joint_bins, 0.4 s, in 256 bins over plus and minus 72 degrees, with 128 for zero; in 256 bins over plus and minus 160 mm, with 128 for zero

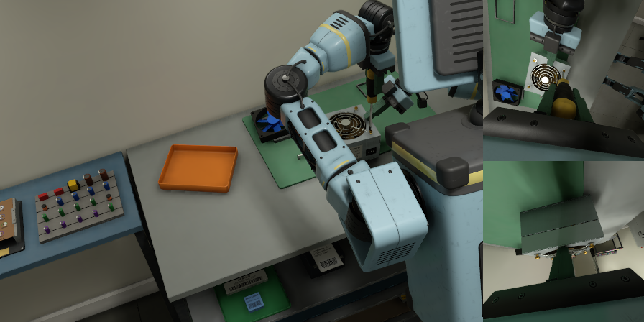R joints 82 24 -63 83 96 -58 -47, 552 21 113, 3 80 -60, -100 3 0, 0. L joints 127 16 -88 86 -77 96 -14, 499 38 272, 1 0 -100, -100 -9 -1, 31. Torso joints 441. Base. Camera -572 575 1235, 69 -10 -71, -26 -96 -13

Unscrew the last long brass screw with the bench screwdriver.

128 128 128 128 128 128 128 1 132 128 121 127 132 124 209 0 129 128 128 128
